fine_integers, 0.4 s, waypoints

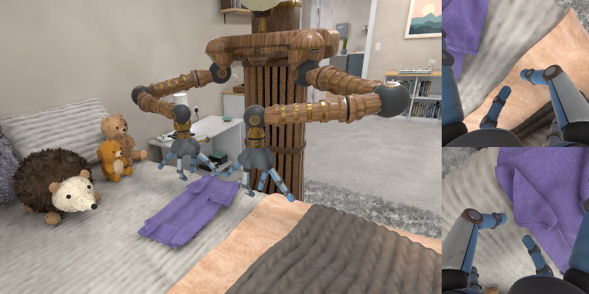R 552 -119 69, 0 0 -100, 96 28 0, 51, tips 0 -35 179, 146 0 157, 0 35 179, -146 0 157. L 561 236 95, 0 -1 -100, -99 11 0, 34, tips 0 27 179, 146 0 158, 0 -27 179, -144 0 159. Base. Camera 1311 647 618, -74 -56 -37, -58 81 -7
55239,-11895,6873,18846,25079,-35,5135,0,-3548,17901,14566,-5,15724,-15,3547,17910,-14622,8,15715,56090,23582,9454,20935,-23399,98,3380,0,2663,17881,14594,-1,15769,-33,-2677,17913,-14396,-1,15947,0,0,0

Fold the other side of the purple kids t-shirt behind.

56565,-11690,6073,20540,23683,-30,5125,0,-3527,17901,14633,-6,15696,-15,3560,17906,-14631,8,15706,57511,24344,9454,22746,-21649,-29,3370,0,2624,17975,14587,-1,15792,-32,-2664,17915,-14640,-1,15776,-4,0,7
